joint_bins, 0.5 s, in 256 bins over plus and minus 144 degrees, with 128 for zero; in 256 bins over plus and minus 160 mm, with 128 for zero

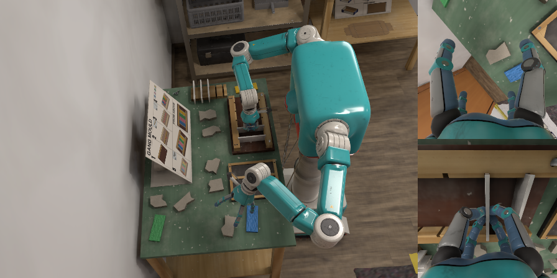R joints 68 25 -71 114 73 -94 51, 315 -34 37, -2 2 -100, 66 75 0, 5, tips 0 -9 123, 9 0 123, 0 10 122, -10 0 122. L joints 20 85 -13 133 -116 87 -41, 399 425 145, 43 18 -89, 4 -98 -18, 126, tips 0 73 123, 73 0 123, 0 -73 123, -73 0 123. Torso joints 445. Base. Camera 348 1031 1509, 9 -56 -82, -99 -1 -11

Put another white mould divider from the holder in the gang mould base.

128 128 128 128 128 128 128 22 127 109 139 155 130 147 126 151 145 104 130 146 128 128 128 128 128 128 128 255 128 128 128 128 128 128 128 128 128 128 128 128 128 128 128 128
